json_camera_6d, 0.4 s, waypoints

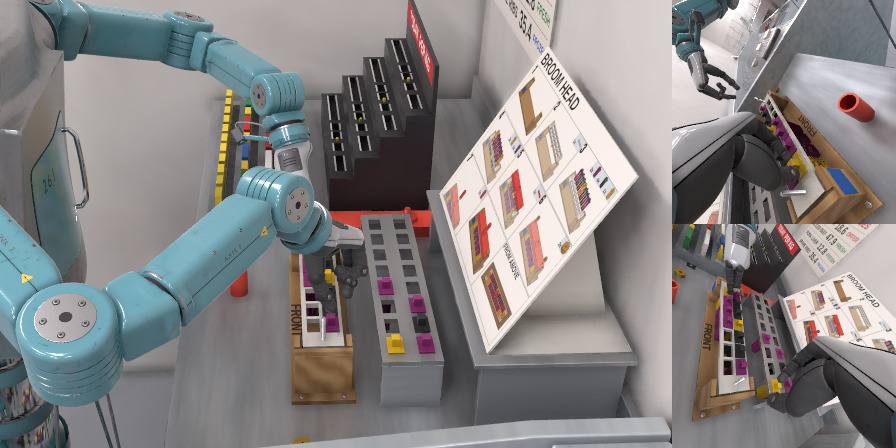R 4 94 1226, 7 87 49, 66 -41 63, 9, tips 15 30 124, 16 64 125, 6 44 74. L -45 9 1506, 28 81 52, -7 -52 85, 5, tips 15 -32 124, 16 -59 126, 6 -45 63. Base. Camera 899, 2 -85 -52
{"right": {"position": [0.004, 0.094, 1.226], "rotation": [-0.746, -0.280, 0.605, 0.662, -0.413, 0.625], "gripper": 0.009, "thumb": [0.015, 0.030, 0.124], "index": [0.016, 0.064, 0.125], "middle": [0.006, 0.044, 0.074]}, "left": {"position": [-0.045, 0.009, 1.506], "rotation": [-0.957, 0.276, 0.093, -0.068, -0.523, 0.849], "gripper": 0.005, "thumb": [0.015, -0.032, 0.124], "index": [0.016, -0.059, 0.126], "middle": [0.006, -0.045, 0.063]}, "base": [0.000, 0.000, 0.000]}

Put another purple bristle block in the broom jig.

{"right": {"position": [0.040, 0.070, 1.307], "rotation": [-0.923, -0.022, 0.385, 0.339, -0.522, 0.783], "gripper": 0.010, "thumb": [0.015, 0.029, 0.124], "index": [0.015, 0.064, 0.125], "middle": [0.006, 0.043, 0.074]}, "left": {"position": [-0.045, -0.030, 1.491], "rotation": [-0.935, 0.340, -0.099, -0.265, -0.486, 0.833], "gripper": 0.009, "thumb": [0.016, -0.030, 0.124], "index": [0.015, -0.064, 0.126], "middle": [0.006, -0.044, 0.070]}, "base": [0.000, 0.000, 0.000]}
